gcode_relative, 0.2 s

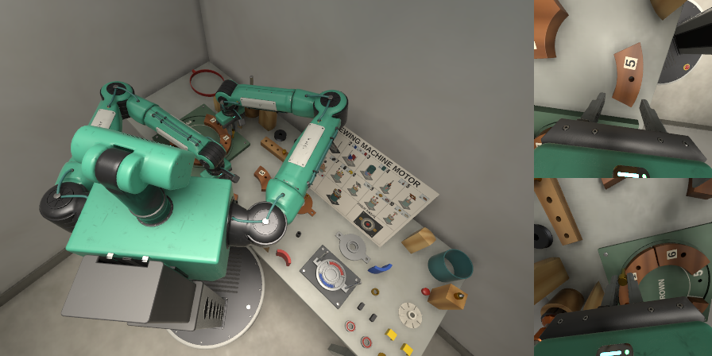R 554 -80 111, 0 0 -100, -74 67 0, 16. L 324 -57 60, 1 0 -100, -76 65 0, 64. Base. Camera -146 -245 1015, 47 0 -88, 8 -100 4

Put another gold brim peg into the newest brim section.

T1 G91 G1 X-14.3 Y20.0 Z-6.4 A0.0 B0.0 C-0.2 S0.0
T2 G91 G1 X-18.9 Y-15.3 Z-9.6 A-0.1 B-0.1 C3.4 S64.1
